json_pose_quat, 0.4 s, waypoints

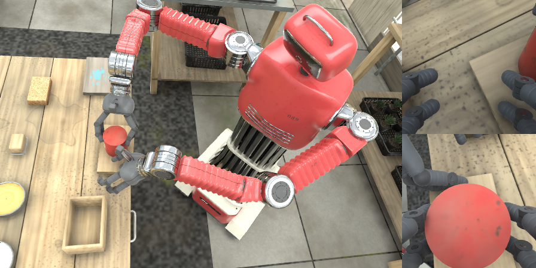R 573 -342 875, 50 34 -79, 56 -83 0, 63, tips 19 -40 146, 18 39 146, -18 39 147, -18 -40 147. L 657 -270 849, 30 -60 -74, -95 -30 -14, 65, tips 18 41 147, 18 -40 146, -18 -40 146, -18 40 146. Camera 878 59 1735, -50 -21 -84, -61 77 18
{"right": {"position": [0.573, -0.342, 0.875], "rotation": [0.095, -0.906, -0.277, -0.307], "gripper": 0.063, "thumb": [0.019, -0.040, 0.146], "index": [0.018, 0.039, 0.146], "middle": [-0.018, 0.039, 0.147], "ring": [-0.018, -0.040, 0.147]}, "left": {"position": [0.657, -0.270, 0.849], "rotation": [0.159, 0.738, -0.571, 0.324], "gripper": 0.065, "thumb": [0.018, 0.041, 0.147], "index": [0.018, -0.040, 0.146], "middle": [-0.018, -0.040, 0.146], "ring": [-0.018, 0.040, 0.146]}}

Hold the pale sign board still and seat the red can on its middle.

{"right": {"position": [0.574, -0.343, 0.873], "rotation": [0.094, -0.906, -0.277, -0.304], "gripper": 0.066, "thumb": [0.019, -0.042, 0.147], "index": [0.018, 0.040, 0.146], "middle": [-0.018, 0.041, 0.147], "ring": [-0.018, -0.041, 0.147]}, "left": {"position": [0.657, -0.270, 0.846], "rotation": [0.156, 0.737, -0.572, 0.323], "thumb": [0.018, 0.041, 0.146], "index": [0.018, -0.040, 0.147], "middle": [-0.018, -0.040, 0.147], "ring": [-0.018, 0.049, 0.147]}}
